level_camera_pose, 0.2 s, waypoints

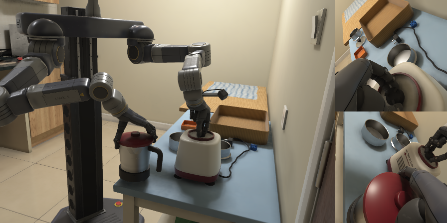R -100 374 847, 0 100 0, 82 0 58, 96, tips 15 -10 122, 21 120 114, 4 117 118, -13 116 116, -28 113 96. L 141 349 921, 1 100 0, -43 0 -90, 23, tips 15 -27 124, 25 -65 126, 6 -64 125, -10 -43 56, -22 -41 51. Base. Camera 516, 1 29 96, 100 -5 0
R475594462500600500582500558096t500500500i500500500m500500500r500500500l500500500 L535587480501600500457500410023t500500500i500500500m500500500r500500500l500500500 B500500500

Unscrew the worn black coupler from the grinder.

R475593462500600500582500558096t498540501i498479507m501482504r502491503l500501499 L535587480500600500456500410008t502490498i498507498m500506498r499500500l501501501
